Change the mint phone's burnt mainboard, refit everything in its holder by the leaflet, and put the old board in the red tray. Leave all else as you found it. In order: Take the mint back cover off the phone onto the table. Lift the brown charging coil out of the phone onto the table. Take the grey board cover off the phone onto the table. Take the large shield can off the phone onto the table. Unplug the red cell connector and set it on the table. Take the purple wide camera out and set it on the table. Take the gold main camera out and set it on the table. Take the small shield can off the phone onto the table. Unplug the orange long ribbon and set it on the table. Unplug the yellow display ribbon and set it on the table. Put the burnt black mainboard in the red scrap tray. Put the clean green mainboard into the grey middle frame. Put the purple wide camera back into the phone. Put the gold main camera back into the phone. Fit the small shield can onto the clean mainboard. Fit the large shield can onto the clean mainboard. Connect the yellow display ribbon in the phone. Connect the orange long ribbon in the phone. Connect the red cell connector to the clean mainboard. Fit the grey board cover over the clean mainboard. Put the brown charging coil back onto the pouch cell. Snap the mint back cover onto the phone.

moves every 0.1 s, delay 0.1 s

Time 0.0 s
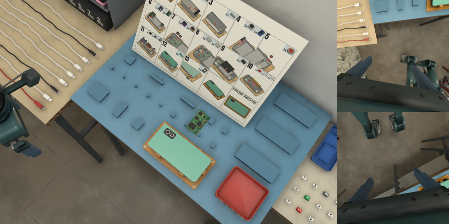C570 R490677222500600500447500585109e515642155 L422666299501600500553500415110e349619283

hold
R500497500 L500497500
R500490500e500491500 L500490500e500490500
R500482500e500482500 L500482500e500482500
R500477500e500477500 L500477500e500477500
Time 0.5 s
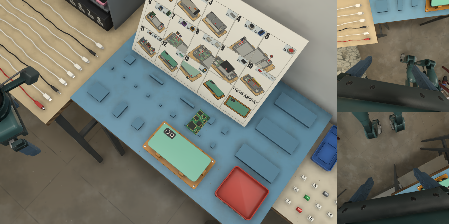C570 R490673222500600500447500585109e515638155 L422661299501600500553500415110e349615283

R500478500e500478500 L500478500e500478500
R500482500e500480500 L500482500e500481500
R500490500e500489500 L500490500e500489501
R500497500e500497500
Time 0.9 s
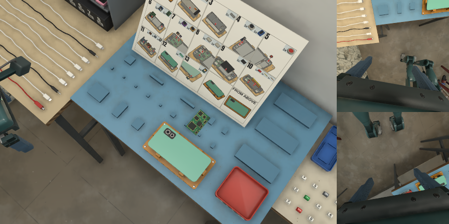C570 R490665222500600500447500585109e515631155 L422654299501600500553500415110e349607283

hold
hold
L500499500
hold
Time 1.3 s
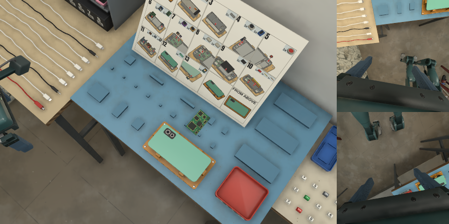C570 R490665222500600500447500585109e515631155 L422654299501600500553500415110e349607283

B504499503
B513496510
B526493519
B538491527
B548489534
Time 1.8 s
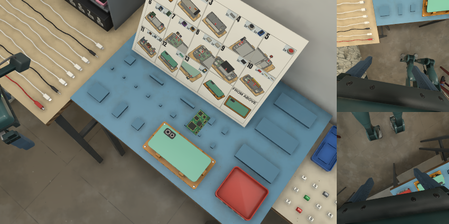C570 R494665228500600500444500583109e525631164 L424654302501600500556500417110e352607283

B555487540
B560485544
B563485546
B564485547
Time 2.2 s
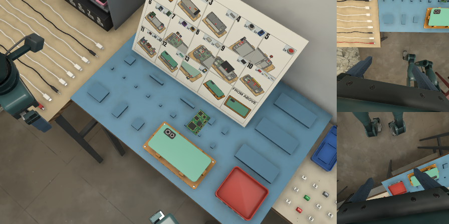C570 R509665246500600500434500575109e548631187 L430654311501600500566500425110e361607285

B562486545
B557486542
B550488537
B541490530
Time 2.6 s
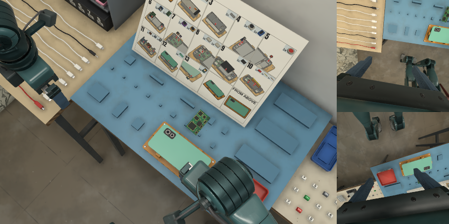C570 R521665266500600499426500567109e564631208 L435654322501600500574500433110e368607286

B530493522
B517495513
hold
hold
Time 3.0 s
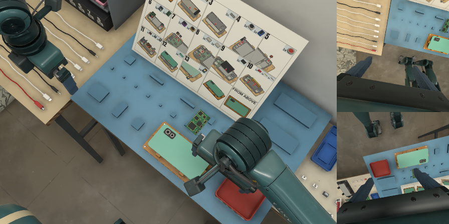C570 R527665279500600499421500562109e574631224 L437654328500600500579500438110e373607288

hold
hold
hold
hold
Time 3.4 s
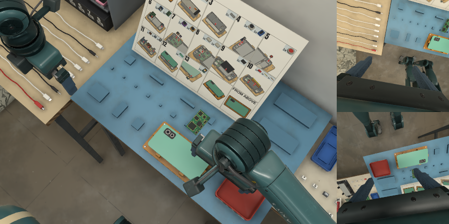C570 R526665278500600499421500562109e573631223 L437654327500600500579500438110e373607288

hold
hold
L501503500499497499500
L503508500497492496500
L505514500493485493500
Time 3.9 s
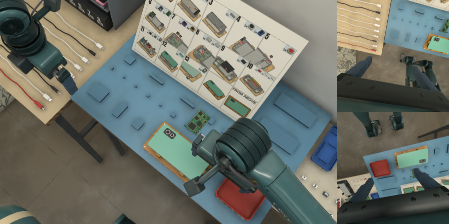C570 R527665278500600500421500562109e573631223 L437655327502600499580498441110e373609288

L509520499490478490500
L514526498486472488500
L520531497482468488500
L526534495478465488500e502543505
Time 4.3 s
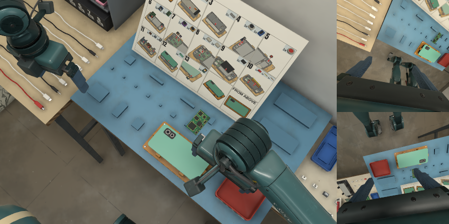C570 R527665278500600500421500562109e573631223 L442664327520597486594477473110e372622290

L532535493474464490500e506551506
L537533491470465491500e512552507
L542530489469467494500e516545507
L543529486468471497500e518543505
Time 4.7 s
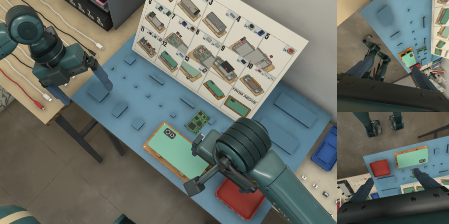C570 R527665278500600500421500562109e573631223 L456678324546582466587465534110e376643292

L542523485470475499500e520537505
L539518485473480500500e519531503
L534514486477484501500e518526502
L527510489481489502500e515519502
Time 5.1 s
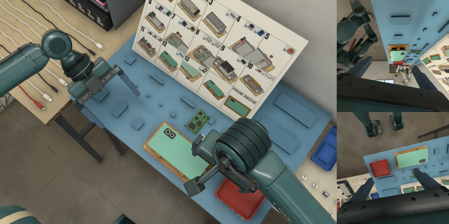C570 R527665278500600500421500562109e573631223 L473688318561564453569487571110e384657294

L518506493488493501500
L508503496494497501500
L502501498
hold
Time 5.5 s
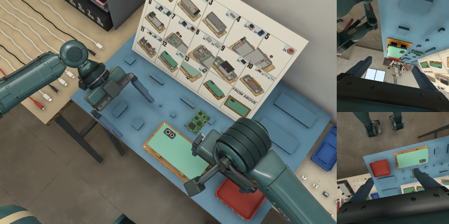C570 R527665278500600499421500562109e573631223 L480690315564557449562501578110e387660295

hold
R497504502500508502500e502494498 L502506500501500499500
R494508505500516504480e502488499 L505514499501500499460
R492512507499519505500e499495501 L508522497500500500460
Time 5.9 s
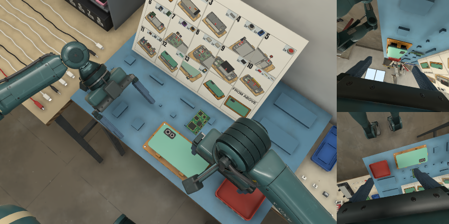C570 R525667279497600500429498570109e574628223 L481693315564557449562500578106e388661294

R491515508499519505500 L510526497500500500460
R489517509500519505500 L510523497500500500460
R489518509500519505500 L507520497500500500460
R489517510500519505500 L505514498501500500460
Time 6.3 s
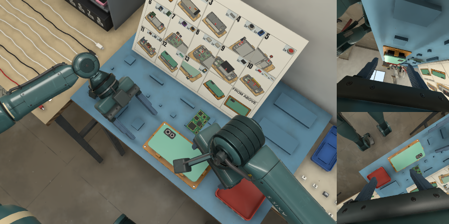C570 R521674282490599500451495587089e572632224 L485703314564557449562500578070e392667294

R489518510500519504500 L503510499501500500460
R489518510500519504500 L501504500500500500465
R489518510500519505500 L500501500
R490517510500519505500
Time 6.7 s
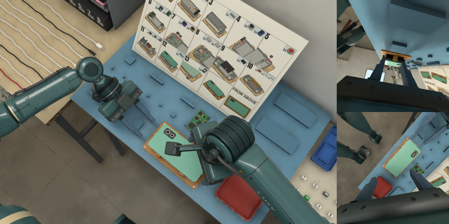C570 R516681287484599503478493597089e570637226 L485705313564557449562500578034e392668293

R490517509500519505500
R490517509500519505500
R490518510500519505500
R490518510499519505500
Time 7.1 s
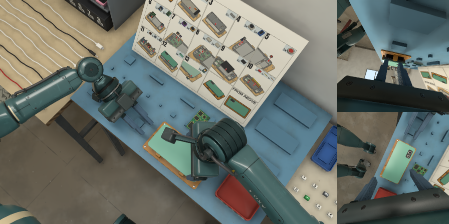C570 R512689291479597508507493600089e568643226 L485705313564557449562500578026e392668293

R490517510500519505500
R491517509500519505500
R491516509500519504500
R492514508500519504500
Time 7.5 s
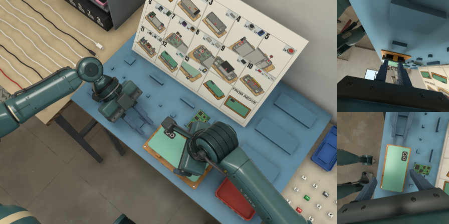C570 R508696295475596514535496594089e566648226 L485705313564557449562500578026e392668293

R494511506500519505500
R497508504500519505500
R499504503500518505500
R499502502500511503500
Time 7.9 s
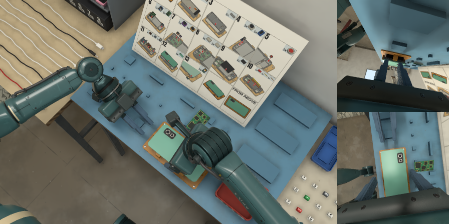C570 R506699296473594520559500580089e565652225 L485705313564557449562500578026e392668293

R500500501500504501500
hold
R500500500
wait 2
R501508501 L505509500500499500500
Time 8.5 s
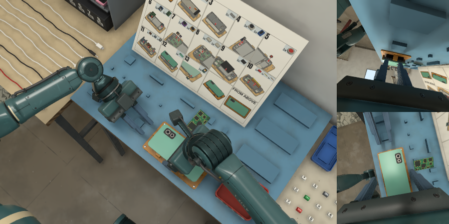C570 R506700297473594521562500578089e565652225 L485705313564557449562500578026e392668293

R502515502499500499500 L510517500
R502517502 L511517498
R501513501 L509511496
R500512500 L507505494
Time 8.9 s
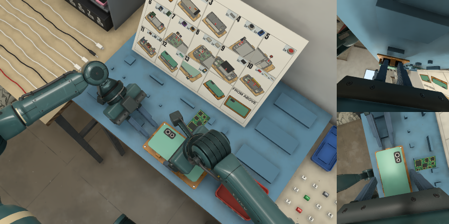C570 R507705297474594520562500578089e564654225 L489711313565557449562500579026e396671293

R500511500 L507501494
L508500494
R500502500 L509500493
L509500492499500499500
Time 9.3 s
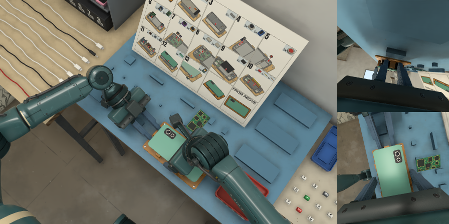C570 R506709298474594520562500578089e564656225 L491712311564558450562500579026e397672293

R501500499500500500460
R501499499500500500460
R501499499500500500460
R501500499500500500460
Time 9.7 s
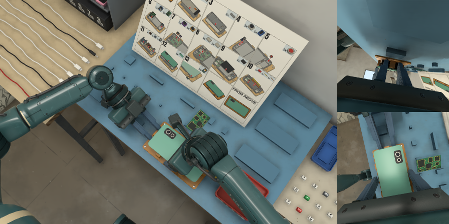C570 R506709298474594520562500578079e564656225 L491712311564558450562500579026e397672293

R500499499500500501490
R501498499500500501490
R501496499500500500490
R501495499
R501493499
R501489499
